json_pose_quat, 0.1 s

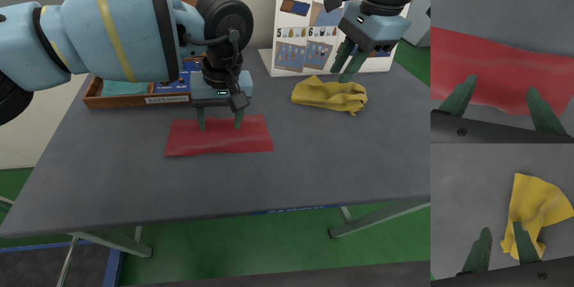R 592 -321 121, 1 -1 -100, 100 0 1, 31. L 519 -36 45, 0 0 -100, 1 100 0, 70. Base. Head -4 53. Camera 230 -5 356, 60 -4 -80, -7 -100 0
{"right": {"position": [0.592, -0.321, 0.121], "rotation": [0.004, 0.708, 0.706, 0.000], "gripper": 0.031}, "left": {"position": [0.519, -0.036, 0.045], "rotation": [0.002, -0.003, -1.000, 0.002], "gripper": 0.070}, "base": [0.000, 0.000, 0.000], "head": [-0.069, 0.926]}

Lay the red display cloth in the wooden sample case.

{"left": {"position": [0.518, -0.036, 0.021]}}
